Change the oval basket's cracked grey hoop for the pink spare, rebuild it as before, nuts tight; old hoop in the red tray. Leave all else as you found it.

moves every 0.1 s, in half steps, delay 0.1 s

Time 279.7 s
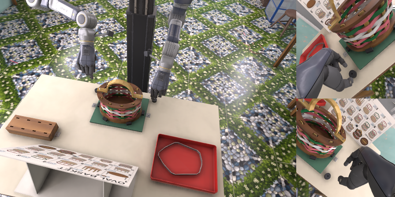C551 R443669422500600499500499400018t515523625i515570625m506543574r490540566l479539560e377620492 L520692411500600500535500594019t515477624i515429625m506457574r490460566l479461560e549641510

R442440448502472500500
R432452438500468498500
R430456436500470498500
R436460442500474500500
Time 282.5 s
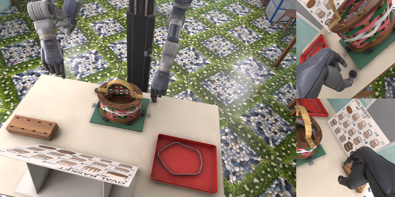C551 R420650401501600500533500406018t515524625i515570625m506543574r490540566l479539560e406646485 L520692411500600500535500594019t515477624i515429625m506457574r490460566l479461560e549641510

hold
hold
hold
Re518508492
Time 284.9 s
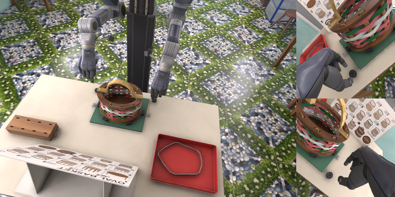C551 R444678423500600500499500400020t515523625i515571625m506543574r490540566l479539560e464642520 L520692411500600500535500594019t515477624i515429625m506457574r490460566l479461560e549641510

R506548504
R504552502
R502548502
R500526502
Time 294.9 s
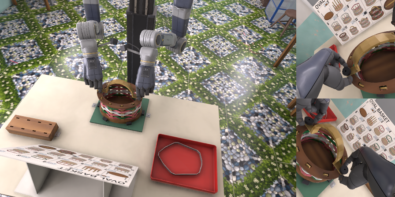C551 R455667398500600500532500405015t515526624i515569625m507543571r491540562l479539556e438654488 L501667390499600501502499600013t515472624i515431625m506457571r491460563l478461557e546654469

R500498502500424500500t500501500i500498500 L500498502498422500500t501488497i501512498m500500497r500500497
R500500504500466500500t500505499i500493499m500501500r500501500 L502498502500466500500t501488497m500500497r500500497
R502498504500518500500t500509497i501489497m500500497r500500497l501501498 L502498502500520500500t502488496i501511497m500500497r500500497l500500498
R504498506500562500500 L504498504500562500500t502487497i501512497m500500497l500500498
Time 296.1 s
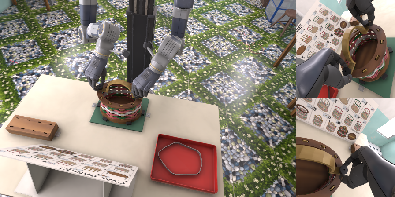C551 R455667398500600500440500420009t513530624i516564625m506543566r490541559l478540553e432654478 L501667390500600500583499555009t516469624i515434625m506455563r490458556l478458551e544655465

R502496500498502500500t501502500i500498500m500500501r500499501l500499501 L498498502500502502500t500498500i500501500r501500500
R502498502500454500500t500499500i500501500m500500502 L498500504500456500500t500501500i500499500
R502500504500424500500t500498500i500502500 L498500506500424500500t500502500i500497500
R502500502500408500500t501497500i501502500r500500501 L498500504500408500500t501502500i500496500r500501500
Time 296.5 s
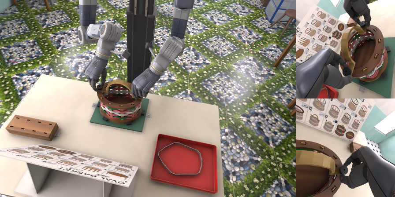C551 R455667398500600501448501415011t513528624i515566625m506543566r490540559l478540554e432654476 L501667390500600501578500562012t515471625i515433625m506455563r491458556l478458551e544655464

R500498500498402500500 L500498502500402500500
R500498500498402500500t501500500i500498500 L502498500500402500500t500499500i500501500
R500498500498400500500t500501500 L500500500500400500500t499502500m500501505r500501504l500501501
R500500500498396500500t501502500i499500500m500500507r500500506l501499506 L500500500500396498500t499498500i500501501m500501511r499501510l501503508
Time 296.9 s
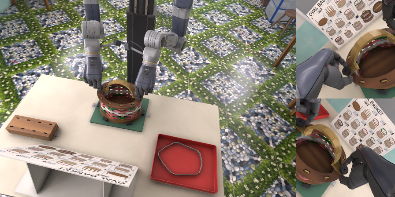C551 R456667398500600501526501404014t514527624i515567626m506543567r490540560l478540554e437655488 L501667390499600501508499600013t516472625i515431625m506455564r491459557l478459552e546655469

R500500502498408500500t501502500i500497499l501499505 L500498500500408498500t499497499i500501500m500501510r499501509
R500498502498430500500t502508499i501492498m500500504r500501503l501500503e452492458 L500496500498428500500t500491498i501506499m500500505r500500504l501501505
R500498504500478500500t501501500i500498500m500501502r500501502l500500501 L502498502500476500500t500487496i501512497m500500497r500499498l500499499
R500498504500528500500t500502500i500499500 L502498502500530500500t501485496i501513497m500500497r500500497l501500497
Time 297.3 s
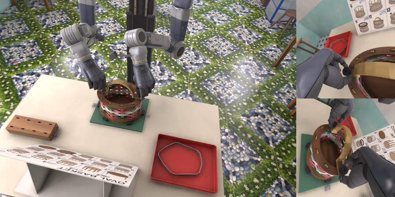C551 R455667398500600500567500426010t516529624i515566625m506543573r490540565l479539559e430654481 L500667390500600500461500592008t515468624i516433625m506457572r490460565l479461558e542654459

R504498504500570500500t499506498i501493498m500500499r500500499l500500499 L504498502500570500500m500500497r500500497l501500497
R504500504500594500500t500511497i502487496m500500497r500500497l501500497 L504498504500594500500m500500497r500500497l501499498
R502500502500602500500t502512496i502487496 L502498502500602502500i502512497m500500497l500500498
R500498502500600500500t502512497i501487497m500500497r500500497l501501497 L500500500500600502500t500488496m500500497r500500497l500500498
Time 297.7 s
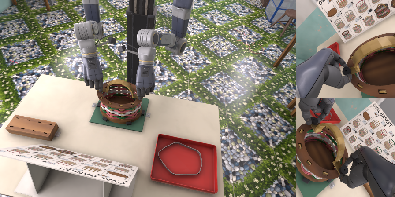C551 R456667398500600500521500402009t514530624i516565625m506544571r490540563l479539557e438655488 L501667390500600501513499599007t516467624i515433625m507456569r490460561l479460555e546655468

R500498500500598500500t503512497m500500497r500500497 L500500500498598502500m500500497l500500498
R500498500500598502500m500500497l500501498 L500498500498598502500m500500497r500499497l500499498
R500498500500592502500i502488496m500500497r500500497l500500498 L498498500498592500500
R500498500500578502500 L498498502498578500500m500499498l500499499
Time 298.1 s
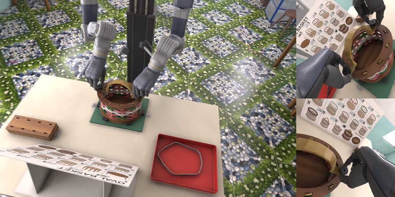C551 R456667398500600500444500417009t514529624i515563625m507544567r490540560l479540554e432654477 L501667389500600500581500559008t516468624i515434625m507456565r490459558l479460552e544655464

R500498500500554500500t503514496m500500497r500501497l500501498 L498498504500554502500r500499498l500499499
R500498500500526500500 L498498504500526502500
R500498500500508500500 L498498504500508500500
Rt505514496i501489497m500501498r499501499l500501499 Lm500499499r499499499l500499499
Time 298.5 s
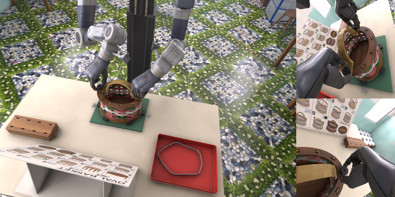C551 R456667398500600500425500434009t513529624i516563625m507544565r490541557l479541552e431652469 L501667390499600500593500537008t515468624i515434625m507455563r490458556l478459551e544654459

hold
hold
R500498502500484500500t502508498i501494498 L498500502500484500500t500492498i501506498
R500500502500464500500t500501500i501499500m500499501 L498500502500464500500t500499500i500501500
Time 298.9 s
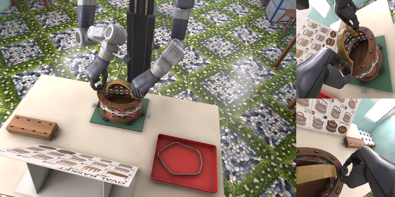C551 R456667398500600500426500433010t514530624i515564625m507545563r490542557l478542551e431652469 L501667389500600500593500538009t515468624i515434625m507455562r490458556l478458551e544654459

R500500502500438500500t499498500i500501500r501500500 L496500502500436500500t500501500i500498500m500501501r501500500
R500500502500416500500t499497500i501502500 L498500502500414498500t501502500i500497500
R500500502500406500500t499497500i500503500 L498500502500406498500t501502500i500496500
R500498502498404500500 L500498502500404500500
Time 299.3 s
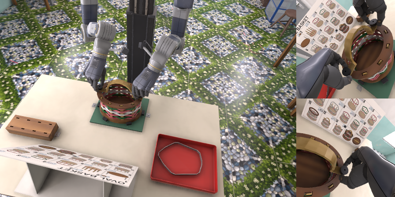C551 R456667398500600501477501403014t514527624i516567625m507544564r491542557l478542551e436654486 L501667390500600501555499583013t515471624i515431625m507455563r491458556l478458551e545655469

R500498502498402500500t499500500i500498500 L500498500498402500500i500501500r500501501l500501501
R500500502498398500500t500501500m500500502r499499502l500499501 L500500500498398500500t500502500i500503500m500501505r499501502l500500503
R498500500498400500500t501504500i499496500m500500510r499498509l501497508 L500498500500400500500t500498500i500504500m500501511r499502510l501503509
R498500500498412500500t502505499i500497499e448494454 L500498500500410500500i500501500
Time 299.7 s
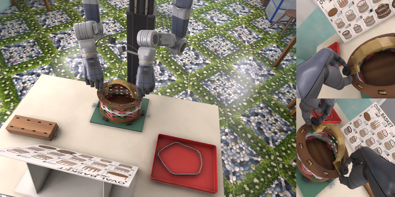C551 R455667398500600500548500412013t514527624i515566625m507543567r490540560l478540553e435654485 L501667390499600501484499599013t515472624i515431625m507457568r490459559l478459554e544655464

R500498502500442500500t502509498i501492498m500500505r500500504l500499504 L500498502500442498500t501496499i501503499m500500505l501502505
R500498506500498500500t501514496i502488496m500500497r500501497l500501498 L500498504500498500500t501492498i501507498m500499499r500499500l500500499
R504498506500548500500t500509498i502489497m500500497r500500497l501500497 L502498504500550500500t502487496i502512497m500500497r500500497l501500497
R506498506500584500500t500510498i502488497m500500497r500500497l501501498 L504498504500584500500m500500497
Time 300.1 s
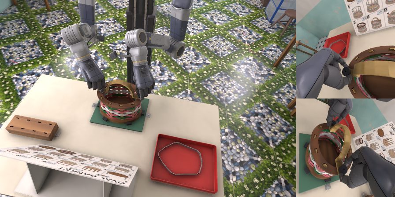C551 R455667398500600500555500416008t514531623i515565625m507543570r490540562l479539556e433654484 L500667389500600501477499597009t515469624i515433625m507456572r490460564l479461557e544654463

R506498504500600500500t502511497i502487496m500500497r500500497l501501498 L502498504500600502500t501489497i502512497m500500497r500500497l501499497
R504498502500602500500t504512497i501489497l500500498 L500498502498602502500t500489497m500500497r500500497
R502500502500600500500t505513497i501488497m500500497r500501497l500500498 L498498500498600502500m500500497l500500498
R502498500498598500500t506513497m500500497r500501497l500500498 L498498500498598502500m500500497r500499497l500500498
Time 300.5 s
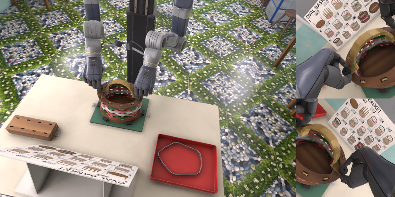C551 R455667398500600501485501401008t512530624i515564625m507543567r490541559l479540554e437654488 L501667390500600501549499587008t515469624i516434625m507456568r490460561l479460554e545654470

R502498500498598500500 L498498500498596502500
R502498500498586500500m500501497r500501498l500501498 L498498502500584500500i501511497m500500497r500499497l500499498
R502498498498566502500t505511497i502491497m500501499 L498498502500564500500t502490497i501509498
R502498500500518502500t502504499i501496499m500500501r499500500l500500501 L498498502500518502500t500496499i500503499m500500499r500501500l501500500
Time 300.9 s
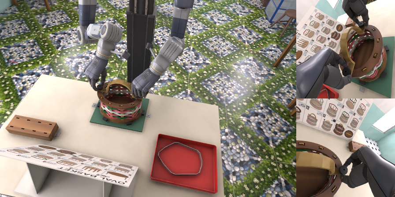C551 R455667398500600500434500425008t512530624i515564625m507544564r490542557l478541552e431653475 L501667389500600500588500548009t515469624i516435625m507456565r490459558l479460552e544654463

R502498500500468500500t500499500i500501500r500499501 L498498502500468500500t499500500i500499500m500500502r500500502l500501501
R502500502500430498500t500498500i500502500 L498498504500430500500t499501500i500497500
R502500502500412498500t500497500i500503500 L500498504500412500500t500501499i500497500
R502498502498406500500t500496500i500502500 L500500504500406500500
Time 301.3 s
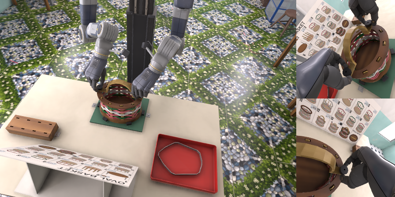C551 R455667398501600501466502406012t512528624i515567625m507544565r490541558l478540553e434654484 L501667390500600501564500577012t514472624i516433625m507456567r490459559l478461553e545655469

R500498500496406500500 L500500502500404498500t501500500
R500498500498404500500t500501500i500499500 L500500500500402498500t501499500m499500508r500501506l501500506
R500498502498398502500t500501500 L500500500500398500500t501493499i500505499m499500506r500501505l501500505
R500498502498402500500t503501500i500499500m499500509r500499508l501499507e454498458 L498498500498402500500t501490498i500508499m500500501r500499500l500499501
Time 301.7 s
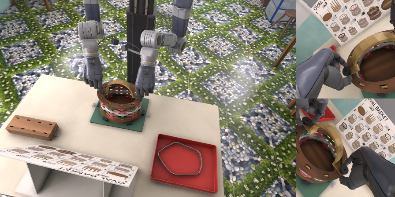C551 R456667398500600500538500407014t512527624i515567625m507544565r490541558l478540553e437654487 L501667390500600501496499600011t515470624i516432624m506457572r490460564l479461557e545654467

R500498502500420500500t503505499i500495499m499500508l501499506 L500496500498420500500t501488497i501512498r500500497l500500498e482496436
R498500504500456500500t503502500i500498500m499500507r500500507l500499505 L500496502500456500500m500500497r500500497l501500498
R502500504500508500500t501502500i500497500r500501502 L502498502500508500500t503488497i502512497m500500497r500500497l501499498
R502500504500554500500t500506499i501492498m500500499r500501499l500500499 L502498502500556500500t503487497m500500497l501499498
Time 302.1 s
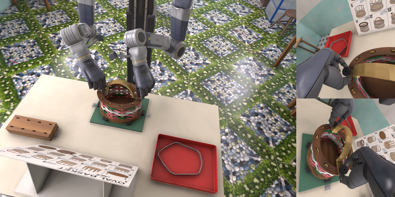C551 R455667398500600500564500423012t515528624i515566625m506543573r490540566l478539559e431654482 L500667389500600500466500594009t514469624i515434625m506457569r490460561l479460555e543654460

R504498504500586500500t501512497i502487496m500500497r500500497l501500497 L502498502500586500500t503486497m500500497r500499497l500500498
R502498504500600500500i502487496 L502498502500598500500m500500497r500499497l500500498
R500498502500600500500t503512497i502487496m500500497r500500497l501501497 L500498502500598500500
R500498500500596500500t503513497m500500497r500500497 L500500502498596500500t499488496i501513496m500499498l500499498
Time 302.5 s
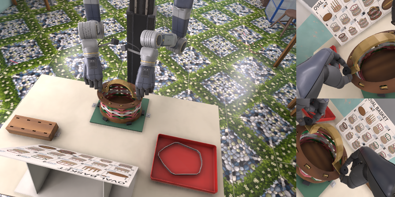C551 R456667399500600501501501400009t514530624i516564625m506543570r490540563l479539556e438654489 L501667390500600501532499595008t516468624i516434625m506457565r490458557l479460552e546655470

R500498500500596500500m500500497l500501498 L498500502498596502500m500499498r499499499
R500498500500596502500m500500497r500500497l500500498 L498498502500596502500
R500498500498584502500m500500497l500500498 L498498502500586500500
R500498500498564502500t503510497i501491497e478484420 L498498502500566500500t501490497i502510498l500499500
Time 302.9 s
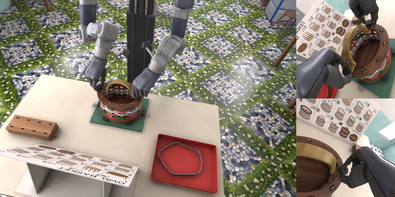C551 R456667398500600500438500421009t513530624i516564625m506543566r491540559l479540553e431653475 L501667389500600501585499553009t515469624i515434625m506456563r490458556l478459551e545654463

R500496500500518500500t501504499i500496499m500500501r500500501l500501500 L498498504500518502500t500496499i500503499l500499500
R500498500500468500500t501500500i500501500l500500501 L498498504500466502500t500501500i500499500l500501500
R500500504500430500500t501498500i500502500 L498498506500430500500t500501500i500497500l500501500
R498500504500410500500t500498500i500503500 L498498504500412498500t501502500i500497500
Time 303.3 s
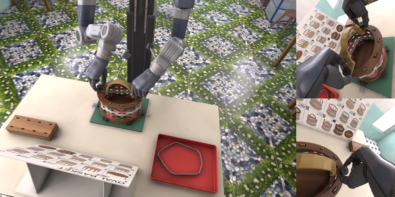C551 R456667398501600500450501413012t514528624i515566625m506543567r491540560l479540554e431654479 L501667390500600501576500565012t515471624i515433625m506456563r490458556l478459551e545654466

R498498502500404500500 L500500502500406498500t501501500
R500498500498406502500t500499500 L500500500500404500500
R502500498498404502500t500501500i501498500 L500500500500402500500t500499500i500502500
R500500500498398500500t501500500i500498500m500500502r500500501l500500501 L500500500500398500500
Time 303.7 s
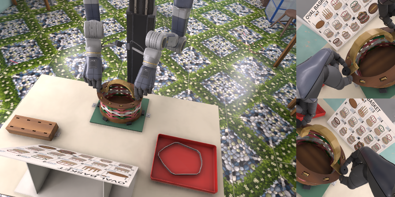C551 R456667398500600501519501402014t514527624i516567625m506543567r491540560l479540554e438654489 L501667390500600501515499599013t516472624i515431625m506456563r490458556l478459551e546654469

R498498502498402500500t501504500i499498500m500500507r499500506l500499506 L500498500498404498500i500499500m500501511r500502510l501502508
R498498502500420500500t501500500i499497500 L502498500498420498500t500495499i501503500m500501510r500502509
R500498504500456500500t501502500i500499500 L502498502500456500500t500490497i501509498m500500506r500501505l501501504
R502498504500508500500t501506498i501494498m500501499r500501499l500500499 L502498502500508500500t501486496i502513497m500500497r500500497l501499498
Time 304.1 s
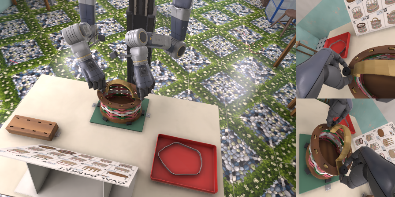C551 R455667398500600500568500427012t515528624i515566625m506543574r490540566l478539560e430654481 L500667389500600500461500592009t515469624i516433625m507457572r490460564l478461558e543654459

R504500504500556500500t502512497i502489497m500500497r500500497l501500497 L502498502500554500500m500500497r500500497
R504500504500586500500t502512497i502488497 L502498504500586502500m500500497r500500497l501499498
R502498504500598500500t502512497m500500497r500500497l501501497 L502498502500600502500i502511497m500500497r500499497l500499498
R502498502500600500500t503513497i501489497m500500497r500500497 L500498500498600502500i501512497l500500498
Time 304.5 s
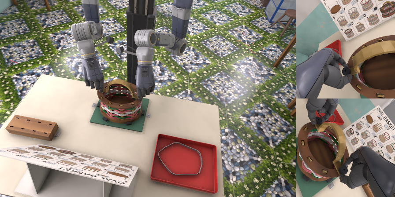C551 R455667398500600500520500402009t514530624i516565625m506543571r490540563l479539557e438654489 L501667390500600501515499599007t516467624i516433625m507457568r490459560l479460555e546654469

R502498500500596500500i501488497m500500497l501501498 L500498500498596502500m500500497r500499497l500500498
R502498500500594500500m500500497r500500497l500500498e456498444 L500498500498594500500m500500497r500499497l500499498
R502500500500594500500 L498498502498592500500
R500498500498584502500t505513496m500500497r500501497l500500498 L498498502500582502500
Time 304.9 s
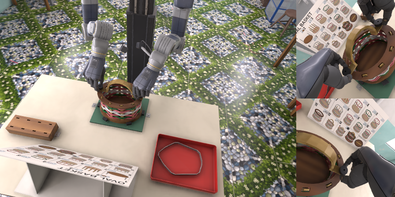C551 R455667399501600501452501412009t513530624i515564625m507544567r490540559l479540554e432654480 L501667389500600500575499566008t516468624i515434625m507457564r490458557l478459552e545655466

R502498498498570502500 L498498502500570502500t500487496i502510497m500499499r500499499l500499499
R502498498498544500500t505514496m500500497r500501498l500501498 L498498502500544500500
L498498504
R502498502 L498498504500504500500
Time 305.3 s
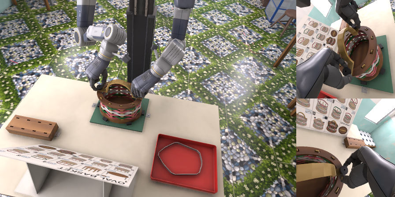C551 R455667398500600500425500434009t513530624i515564625m507544564r490541557l478540552e429652469 L501667389500600500593500537008t516468624i515434624m507456563r490457556l478458551e545654459

Rm500501499r500501499l500501499 L498498504
hold
Rt504511497i501490497 L498498502500498500500t500489497i502509498m500499500
R502500500500488500500t502505499i501496499 L498498502500486500500t500495499i501504499
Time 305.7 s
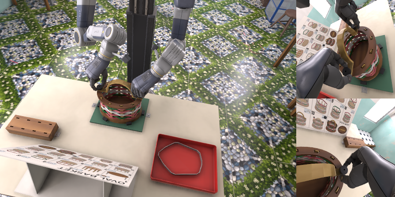C551 R455667398500600500425500434009t513530624i515565625m507545563r490542556l478542551e429652469 L501667389500600500593500537008t516468624i516434625m507456563r490457556l478458551e545654459

R502500500500470500500t500499500i500501500m500499501r500499501l500499501 L496500502500472500500t500501500i500499500m500501500
R502500502500444500500t500498500i500502500 L496500502500446500500t500502500i499498500m500501500
R500500502500420500500t500497500i500503500 L498500502500420500500i499497500
R500500502500406500500t500497500 L498500504500406500500
